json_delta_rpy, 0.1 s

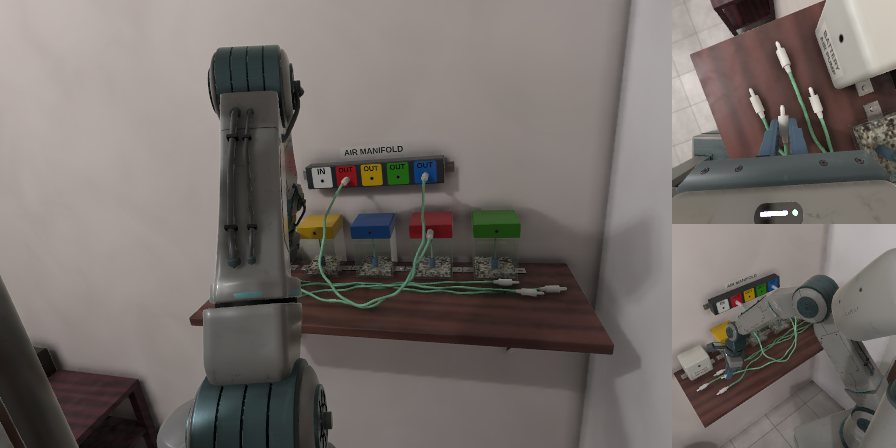R 442 398 41, -3 34 -94, 100 9 0, 13. Camera -108 -260 459, 73 59 -33, 59 -80 -12

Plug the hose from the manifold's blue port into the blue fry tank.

{"arm": {"position": {"x": 1.7, "y": -5.4, "z": 23.0}, "rotation": {"roll": -0.5, "pitch": 0.0, "yaw": -3.5}, "grip": 0.00}}
